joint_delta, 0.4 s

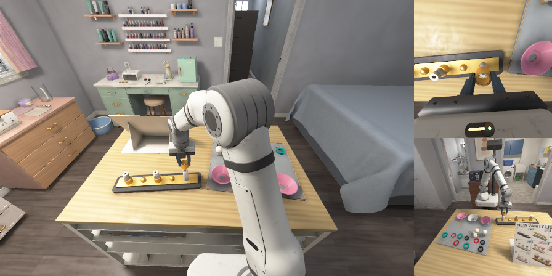R joints -32 26 103 0 51 27, 500 277 956, 0 -1 -100, 10 -100 1, 35. Torso joints 471. Base. Camera 9 153 1514, 78 2 -63, 3 -100 0

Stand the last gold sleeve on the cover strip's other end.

R496519531500451504495 B500500500
